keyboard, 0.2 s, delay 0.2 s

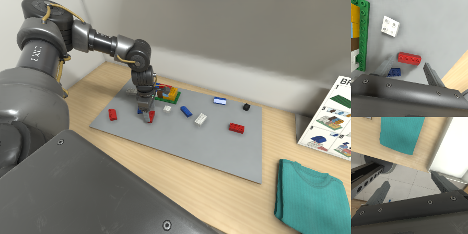R 486 321 -70, 0 100 0, 100 0 10, 110. L -121 550 473, -1 100 0, -17 0 -99, 78. Base. Head 32 51. Camera 605, 0 78 63, 100 0 0

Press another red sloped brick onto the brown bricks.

L> f8
